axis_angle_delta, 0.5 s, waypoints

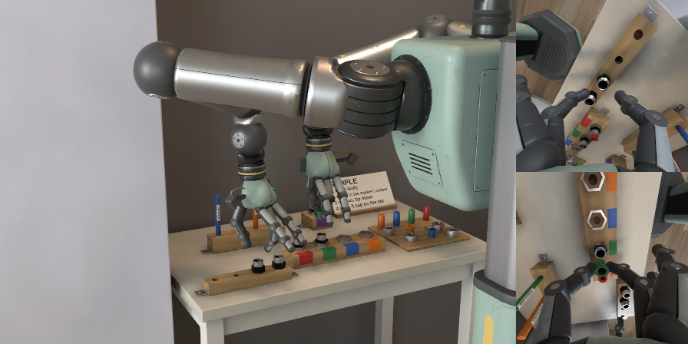R 480 88 115, -8 -1 -100, -100 0 8, 11, tips 0 -16 144, 23 79 144, 0 13 146, -23 79 144. L 415 282 92, -6 -3 -100, 86 50 -7, 37, tips 0 29 145, 23 -102 129, 0 -26 147, -23 -102 129. Base. Camera -890 857 647, 88 -39 -27, -41 -91 -2

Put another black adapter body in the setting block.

right position: -0.1 0.0 -3.7; rotation: 0.94 0.34 0.00 4.0; gripper: 0.0; thumb: 0.0 0.9 -0.3; index: 0.0 0.0 0.0; middle: 0.0 -1.5 -0.6; ring: 0.0 0.0 0.0
left position: -0.1 0.2 -3.8; rotation: -0.07 0.03 -1.00 1.3; gripper: 3.7; thumb: 0.0 0.0 0.0; index: 0.0 0.0 0.0; middle: 0.0 0.0 0.0; ring: 0.0 0.0 0.0
base: 0.0 0.0 0.0
